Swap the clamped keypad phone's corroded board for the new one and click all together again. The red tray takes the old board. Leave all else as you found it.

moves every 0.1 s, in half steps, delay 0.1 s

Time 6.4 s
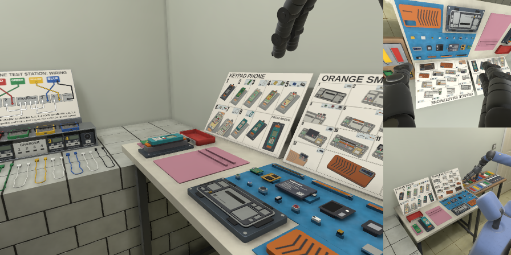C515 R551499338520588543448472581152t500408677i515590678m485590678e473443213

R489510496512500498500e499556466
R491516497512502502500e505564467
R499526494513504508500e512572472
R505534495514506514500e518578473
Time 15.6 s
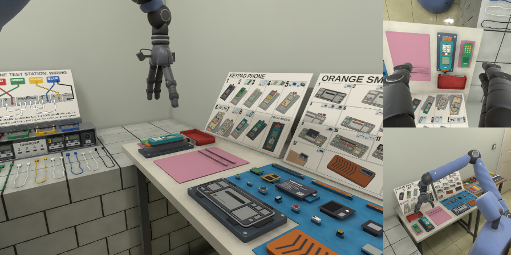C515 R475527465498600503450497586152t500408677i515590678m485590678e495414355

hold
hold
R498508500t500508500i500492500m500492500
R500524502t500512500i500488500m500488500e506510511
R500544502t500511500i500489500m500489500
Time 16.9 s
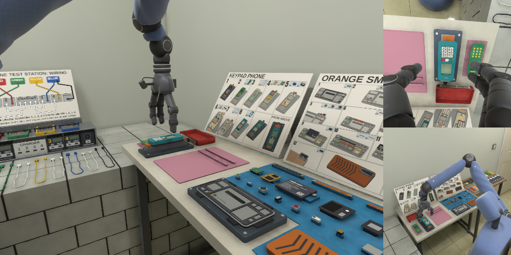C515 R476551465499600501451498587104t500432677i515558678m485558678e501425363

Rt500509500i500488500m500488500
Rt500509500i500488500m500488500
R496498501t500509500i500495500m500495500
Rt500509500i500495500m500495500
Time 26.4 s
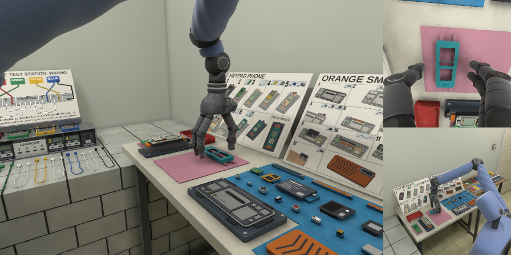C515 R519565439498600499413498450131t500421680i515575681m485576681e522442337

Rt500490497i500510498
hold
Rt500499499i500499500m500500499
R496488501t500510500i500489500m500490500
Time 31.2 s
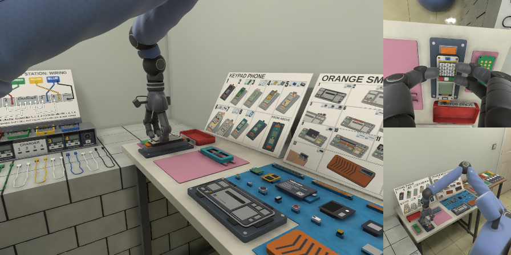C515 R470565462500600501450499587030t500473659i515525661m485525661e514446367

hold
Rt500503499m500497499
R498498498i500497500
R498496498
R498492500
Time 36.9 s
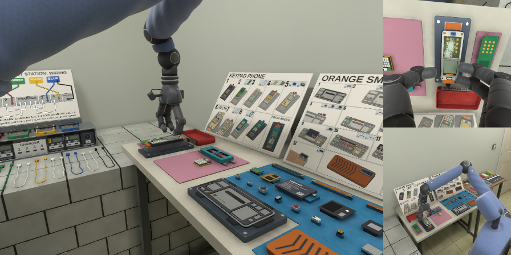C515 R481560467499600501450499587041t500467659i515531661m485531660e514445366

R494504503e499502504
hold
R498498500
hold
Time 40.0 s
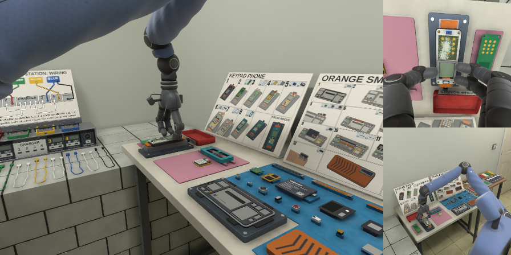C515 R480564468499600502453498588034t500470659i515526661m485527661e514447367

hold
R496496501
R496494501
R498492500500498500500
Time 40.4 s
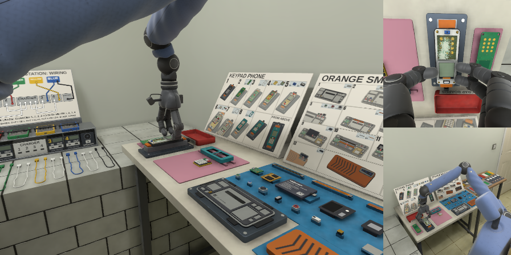C515 R480564468499600502455498589033t500470659i515526661m485526661e514447367

R498492500500494500500
R498490500500492498500
R497488496500492498500
R497486490
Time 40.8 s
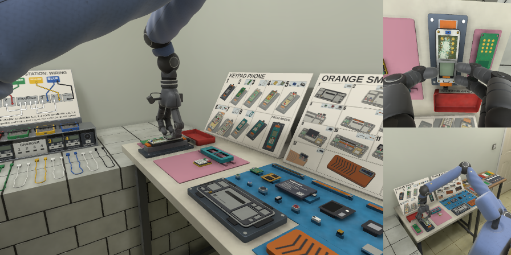C515 R481562468499600501451498587033t500470660i515526661m485526661e514446367

R499488478
R502492459e515496463
R503496441e520496446
R504496420e526498429
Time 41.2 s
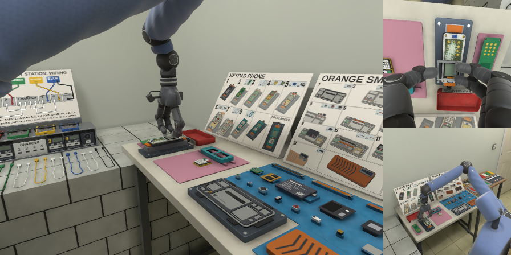C515 R481561462499600502450498587033t500470660i515526661m485526661e516444359

R504498406e530502417
R505498400e529502411
R507498398e527504407
R507496396e522504404
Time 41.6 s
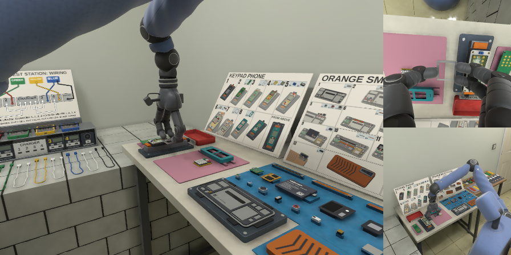C515 R482561442500600502450498587033t500470660i515526661m485526661e522444340

R507500398e520508404
R506512402e521516410
R505524412e521524422
R503538437e519530451
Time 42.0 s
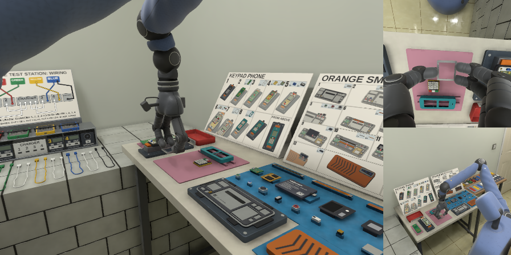C515 R484563420499600502450498587033t500470660i515526661m485526661e526446321

R500544462e518532473
R500538484e513526494
R497530494e510522501
R496520499e507516503
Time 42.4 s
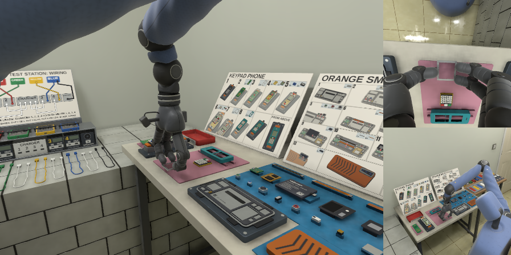C515 R485572413499600502450498587033t500470660i515526661m485526661e528452319

R498512500
R498504500
R498502500
hold
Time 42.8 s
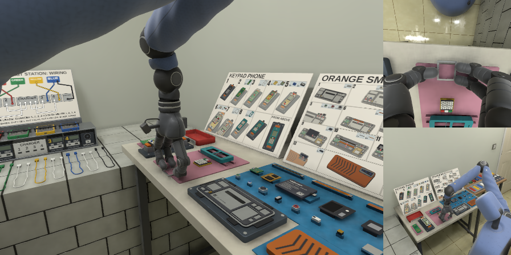C515 R485574413499600501450498587033t500470660i515526661m485526661e529453320

hold
Rt500506498i500496498m500495498
Rt500501500i500499500m500499500
Rt500499500i500501500m500501500
Rt500497500i500503500m500503500
Rt500496500i500504500m500504500
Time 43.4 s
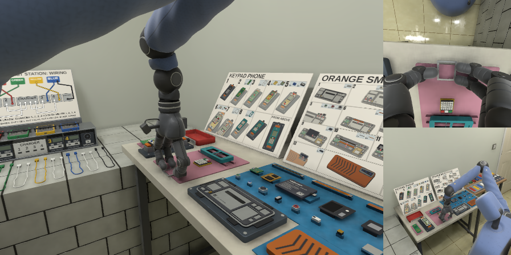C515 R485574413499600501450499587034t500470660i515526661m485527661e529453320

Rt500494500i500507500m500506500
Rt500497500
Rt500499499
Ri500501499
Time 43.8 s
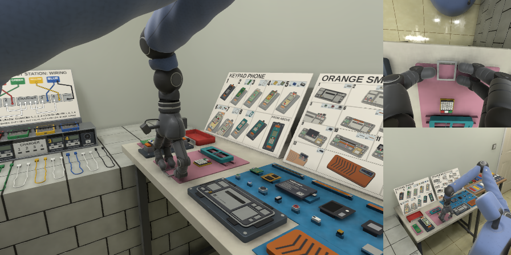C515 R485574413499600501450498587045t500465659i515533661m485532661e529453320

R498494500
R498488500
R496480501m500500499
R496472503
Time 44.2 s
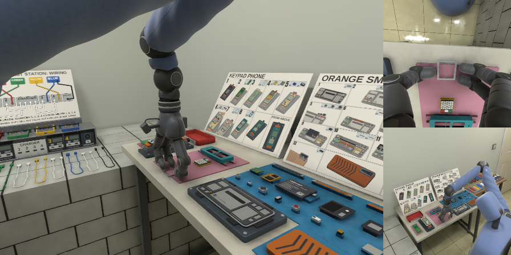C515 R485573413499600501450498587045t500465658i515533660m485533661e528452319

R496458511
R492448526
R487448550e483468535
R485454575e481468561
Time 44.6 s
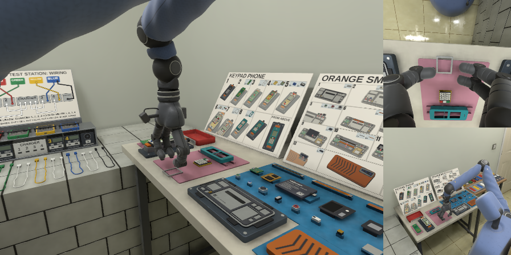C515 R484563419499600502450498587045t500465658i515533660m485533660e526446322

R481470592e482480582
R478486600e482492594
R478498600e482500594
R478498600e479502590
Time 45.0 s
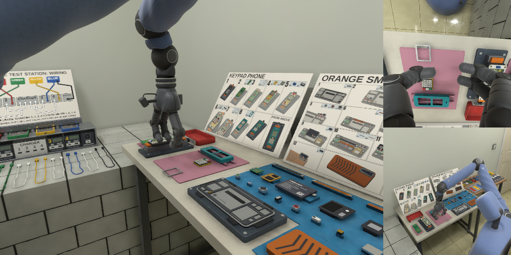C515 R480560439499600501450499587045t500465658i515533660m485533660e521443342

R478498598e478504586
R479496592e478506580
R483496577e479506566
R487498561e483506551
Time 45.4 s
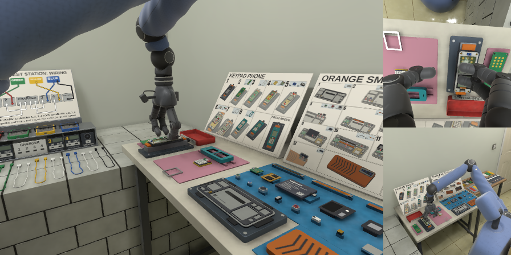C515 R477559456499600500450499587045t500465658i515533660m485533660e515443360

R490498544e489506536
R492500529e495506521
R494504513
R496504503
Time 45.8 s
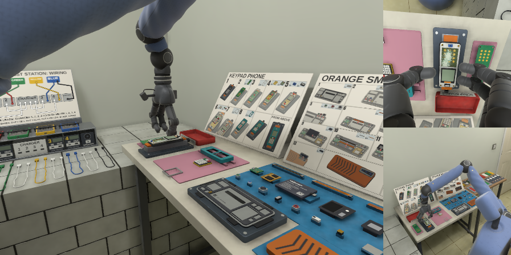C515 R475560465499600501450499587045t500465658i515533660m485533660e513443366

R498502500
hold
R498498500
hold
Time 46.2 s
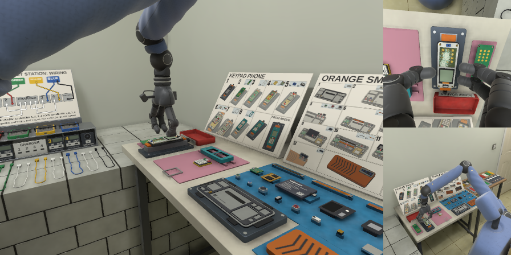C515 R475561465499600501450498587045t500465658i515533660m485533660e513444366

hold
R498502500
R498508500
R498510500
R498510500
R496510501
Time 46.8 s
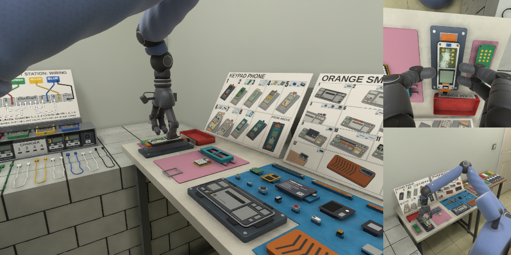C515 R476563465499600501450498587045t500465658i515533660m485533660e514445366

R496512501
R498508500
R498504500
hold
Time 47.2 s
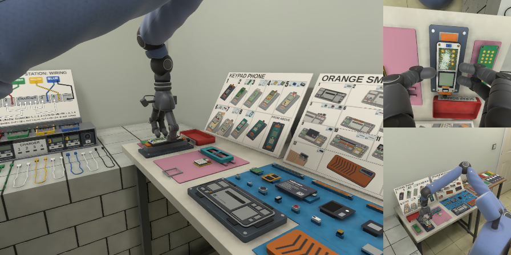C515 R476565465499600501450499587045t500465658i515533660m485533660e514446367

hold
R498498500
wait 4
R498498502
hold
hold
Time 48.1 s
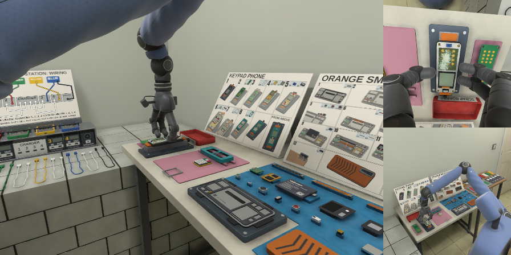C515 R476565465499600501450498587045t500465658i515533660m485533660e514447367

Ri500499500m500499500
Rt500503500i500495500m500495500
hold
Rt500506500i500495500m500495500
Rt500505500i500495500m500495500
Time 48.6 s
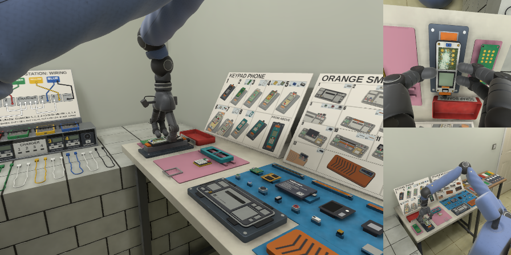C515 R476565465499600501450498587038t500468659i515529660m485529660e514447367

Rt500500499i500500501m500500501
Rt500503499i500497499m500497499
Rt500506497i500495497m500495497
Rt500509497i500493497m500493497
hold
Rt500510497i500492497m500492497
R496498501500504500500
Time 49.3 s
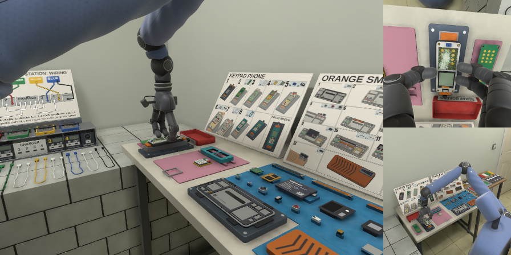C515 R476565465499600501450499587037t500468659i515528660m485528660e514447367

R496498501500508500500
R496496501502508500500
hold
R498496500
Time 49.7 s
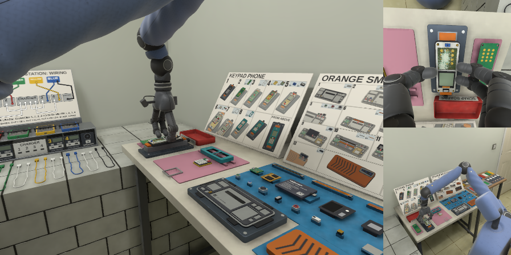C515 R476565465500600502453498588037t500468660i515528660m485528661e514447367

R498496500500500502500
R498494500500496500500
R498494500500494500500
hold
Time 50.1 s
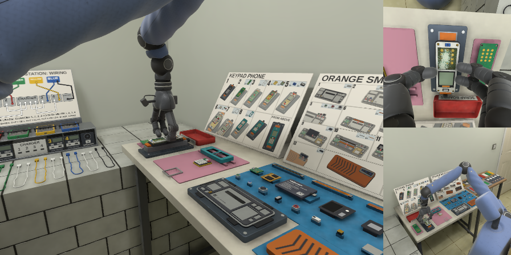C515 R476564465499600502451498587037t500468660i515528660m485528660e514447367

R498498500500498500500
hold
hold
R496494501
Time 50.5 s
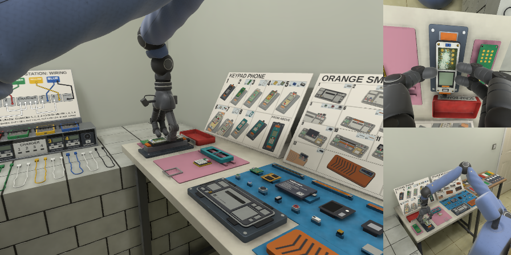C515 R476564465499600502450498587037t500468660i515528660m485528660e514447367

R496490501t500509495i500494497m500493497
R498490500t500509496
R500490498t500508496i500494498
R501486494m500494498
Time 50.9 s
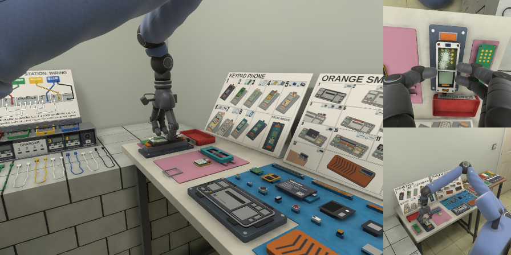C515 R476563465499600502450498587037t500468660i515528660m485528660e514446366

R502482488e500488486
R510488472
R520494455i500494498
R531498435
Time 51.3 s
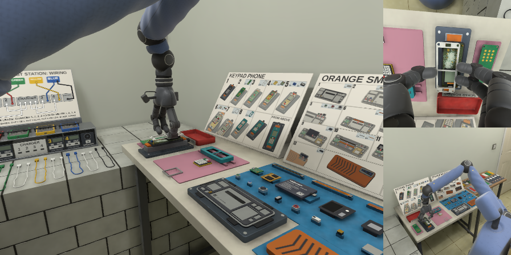C515 R478561460499600502450498587037t500468659i515528660m485528661e516444360

R537496422e529502421
R540496413e527500411
R541496411e527504409
R543498409e524508405
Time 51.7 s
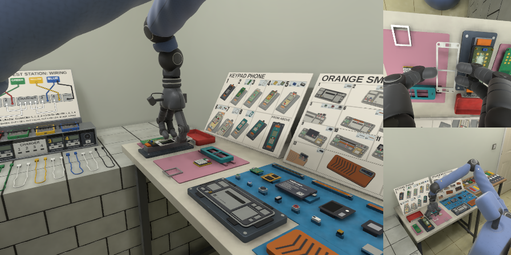C515 R488561439499600502450497587037t500468659i515528660m485528661e522444341

R543498409e522510404
R541498409e518512404
R543500409e516514403
R540510413e513520409
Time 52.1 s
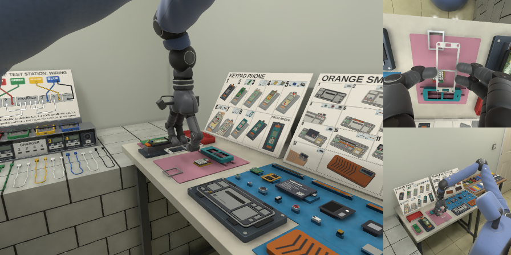C515 R497561420499600503450497587037t500468659i515528660m485528661e526446319

R535522424e513526421
R528536441
R517544463
R506542483
